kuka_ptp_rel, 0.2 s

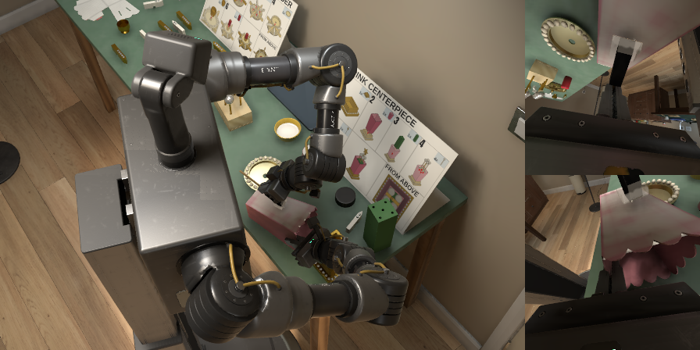R joints 57 -1 -129 71 -9 23 -139, 280 124 46, -47 67 -57, 82 58 0, 2. L joints 79 9 -133 113 -72 9 -30, 239 248 149, -49 43 -75, -67 -74 1, 3. Torso joints 925. Base. Camera 91 -679 1565, 9 56 -82, 97 -24 -6

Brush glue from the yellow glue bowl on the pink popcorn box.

R: PTP_REL {A1 0.02, A2 0.12, A3 -0.01, A4 0.17, A5 0.06, A6 -0.07, A7 -0.06}
R: GRIP(0.4)
L: PTP_REL {A1 -3.82, A2 0.72, A3 -3.32, A4 5.08, A5 -0.86, A6 -6.75, A7 3.69}
L: GRIP(0.4)
